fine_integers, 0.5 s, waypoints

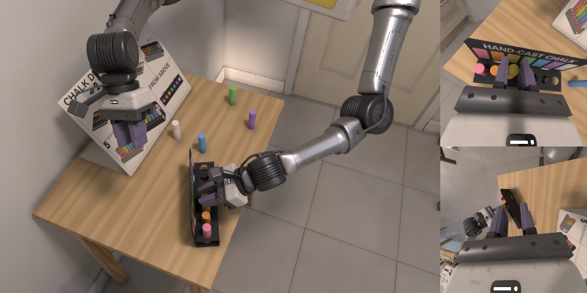R 778 -52 331, 38 37 -85, 27 -92 -28, 26. L 712 77 118, 52 -65 -56, -79 -62 0, 21. Base. Camera 1025 329 867, -50 -33 -80, -55 83 0
77818,-5182,33079,-27190,-2864,-6092,2597,71232,7726,11811,22116,-10755,11829,2051,0,0,0

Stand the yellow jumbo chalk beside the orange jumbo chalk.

77811,-5157,33076,-27188,-2863,-6091,2597,71260,7754,9899,22117,-10757,11836,1270,1,-8,2
